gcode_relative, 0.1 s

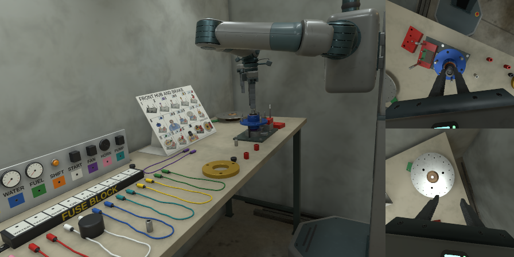R 631 -311 184, 0 0 -100, -50 -86 0, 69. L 451 69 159, 0 0 -100, -50 87 0, 26. Base. Camera -61 1304 394, 56 -79 -24, -82 -56 -9

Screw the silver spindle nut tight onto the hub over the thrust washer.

T2 G91 G1 X-0.9 Y-0.3 Z-3.9 A0.0 B0.0 C0.0 S16.2
